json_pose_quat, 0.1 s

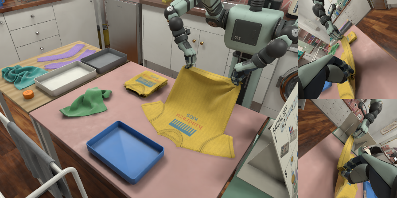R 540 -117 1006, -1 0 -100, 27 96 0, 0, tips 14 36 102, 19 49 105, 4 49 105, -10 44 103. L 539 134 1007, 0 0 -100, -26 96 0, 0, tips 9 -45 99, 18 -42 104, 2 -50 107, -10 -41 102. Base. Camera 1447 357 1534, -63 -50 -59, -62 78 0
{"right": {"position": [0.540, -0.117, 1.006], "rotation": [0.005, -0.135, -0.991, 0.000], "gripper": 0.000, "thumb": [0.014, 0.036, 0.102], "index": [0.019, 0.049, 0.105], "middle": [0.004, 0.049, 0.105], "ring": [-0.010, 0.044, 0.103]}, "left": {"position": [0.539, 0.134, 1.007], "rotation": [0.002, 0.132, -0.991, 0.000], "gripper": 0.000, "thumb": [0.009, -0.045, 0.099], "index": [0.018, -0.042, 0.104], "middle": [0.002, -0.050, 0.107], "ring": [-0.010, -0.041, 0.102]}, "base": [0.000, 0.000, 0.000]}

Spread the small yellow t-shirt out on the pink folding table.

{"right": {"position": [0.539, -0.117, 1.023], "thumb": [0.017, 0.063, 0.087], "index": [0.017, 0.029, 0.096], "middle": [0.004, 0.038, 0.100], "ring": [-0.010, 0.043, 0.102]}, "left": {"position": [0.539, 0.135, 1.024], "rotation": [0.002, 0.133, -0.991, -0.001], "thumb": [0.017, -0.065, 0.086], "index": [0.016, -0.026, 0.096], "middle": [0.004, -0.036, 0.099]}}
